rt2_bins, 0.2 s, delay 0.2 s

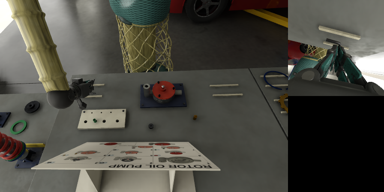R 514 -546 53, -67 37 -64, -49 -87 0, 5. Base. Camera 1091 -475 632, -55 20 -81, 42 91 -6

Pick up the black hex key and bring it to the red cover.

0 139 148 142 158 102 153 255 128 128 128
